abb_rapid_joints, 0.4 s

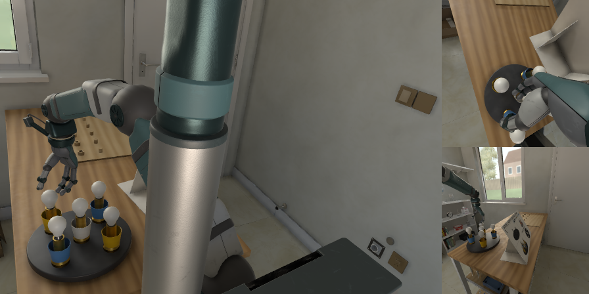R joints -14 42 72 66 76, 633 180 217, -28 53 -80, 37 -71 -60, 56, tips 15 12 124, 22 83 125, 4 82 125. Torso joints 614. Base. Camera -235 280 796, 71 -55 -44, -55 -82 14
MoveAbsJ [-13.9,42.0,72.4,65.7,76.0], vmax, fine, tool0;
g_MoveTo 55.6;
Set_thumb [15.1,11.7,124.3];
Set_index [21.7,82.8,125.4];
Set_middle [3.6,81.7,125.3];
Set_torso [613.9];
Set_base [0.0,0.0,0.0];

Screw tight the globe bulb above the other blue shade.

MoveAbsJ [-15.3,44.0,68.3,67.9,25.3], vmax, fine, tool0;
g_MoveTo 56.2;
Set_thumb [15.2,11.6,124.3];
Set_index [21.6,82.7,125.4];
Set_middle [3.7,81.5,125.1];
